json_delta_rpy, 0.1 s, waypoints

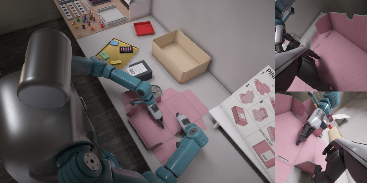R 569 -149 68, 22 12 -97, 20 97 17, 24, tips 17 21 105, 16 77 107, 6 44 74. L 488 -30 12, 13 2 -99, -18 98 0, 75, tips 15 14 122, 16 -108 123, 6 -44 74. Base. Camera 135 -437 1030, 28 51 -81, 88 -48 1

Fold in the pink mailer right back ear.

{"right": {"position": {"x": -7.1, "y": 49.5, "z": -20.0}, "rotation": {"roll": 0.5, "pitch": -0.1, "yaw": 0.3}, "grip": 0.30, "thumb": {"thumb_x": -1.1, "thumb_y": -5.4, "thumb_z": 1.5}, "index": {"index_x": -0.4, "index_y": 0.2, "index_z": -0.2}, "middle": {"middle_x": 0.0, "middle_y": 0.0, "middle_z": 0.1}}, "left": {"position": {"x": -5.1, "y": 0.3, "z": -13.8}, "rotation": {"roll": -0.1, "pitch": 0.9, "yaw": 0.2}, "grip": 0.62, "thumb": {"thumb_x": 11.2, "thumb_y": -11.6, "thumb_z": 3.0}, "index": {"index_x": 2.2, "index_y": 1.5, "index_z": 0.8}, "middle": {"middle_x": 0.0, "middle_y": 0.1, "middle_z": 0.3}}, "base": {"forward": 0.2, "left": 0.1, "turn_left": 0.0}}
